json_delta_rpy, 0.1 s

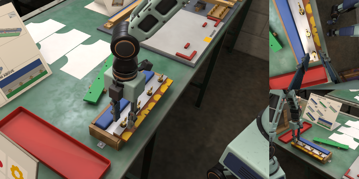R 376 258 919, -1 0 -100, -96 -29 1, 40. Base. Camera 12 571 1520, 51 -49 -70, -65 -75 5

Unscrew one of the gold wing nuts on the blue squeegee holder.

{"arm": {"position": {"x": -0.2, "y": 0.2, "z": -1.2}}}
